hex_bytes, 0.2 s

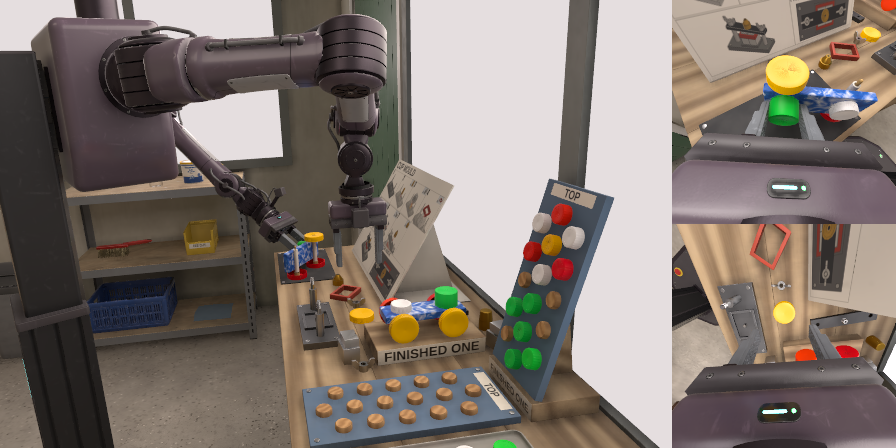R 30 342 986, 0 100 0, 99 0 13, 70. L -111 425 1333, 72 58 -39, -48 0 -88, 41. Base. Camera 474, -1 26 97, 100 5 0

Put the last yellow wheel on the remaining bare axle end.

7FF7FC848800800800661800800800800800800B84800800800
